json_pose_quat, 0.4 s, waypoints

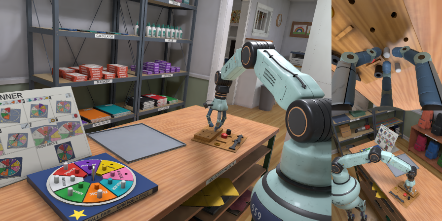R -55 -665 58, 0 0 -100, -25 -97 0, 24, tips 0 -20 147, 17 10 146, -17 10 147. Base. Camera 570 582 502, -26 -93 -27, -97 24 10
{"arm": {"position": [-0.055, -0.665, 0.058], "rotation": [0.001, 0.992, -0.127, 0.001], "gripper": 0.024, "thumb": [0.000, -0.020, 0.147], "index": [0.017, 0.010, 0.146], "middle": [-0.017, 0.010, 0.147]}, "base": [0.000, 0.000, 0.000]}

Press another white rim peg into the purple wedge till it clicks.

{"arm": {"position": [-0.055, -0.665, 0.049], "gripper": 0.011, "thumb": [0.000, -0.012, 0.147], "index": [0.011, 0.007, 0.146], "middle": [-0.010, 0.006, 0.147]}}
